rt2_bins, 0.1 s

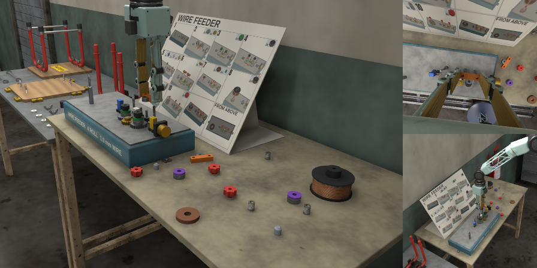R 864 313 990, 0 0 -100, -1 -100 0, 63. Base. Camera 309 -644 1308, 57 73 -38, 79 -61 1

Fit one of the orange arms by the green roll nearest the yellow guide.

0 128 128 125 127 129 129 178 128 128 128
